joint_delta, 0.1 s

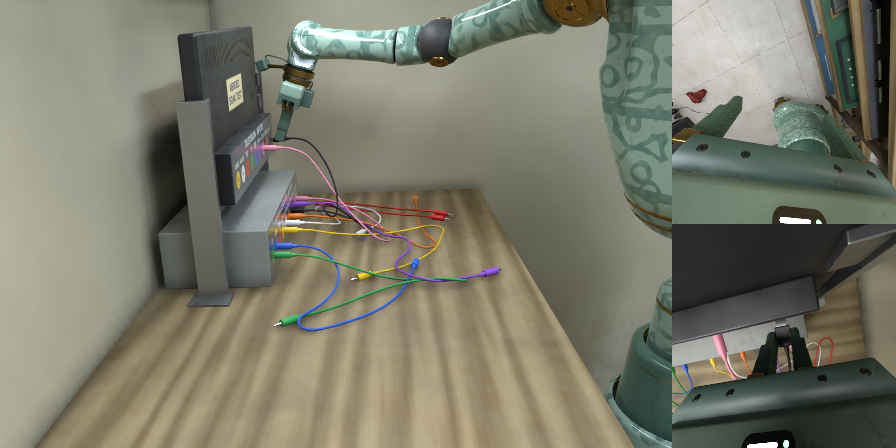R joints -33 65 67 47 89 -89 15, 138 -863 975, 20 -28 -94, -81 -59 1, 19. L joints 29 -13 12 98 55 -164 59, 460 244 885, 0 0 -100, 0 -100 0, 110. Torso joints 371. Base. Camera 1176 181 1230, -72 -62 -31, -64 77 -5

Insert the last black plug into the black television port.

R523520472463495532477481 L500499498499499500501500 B500500500
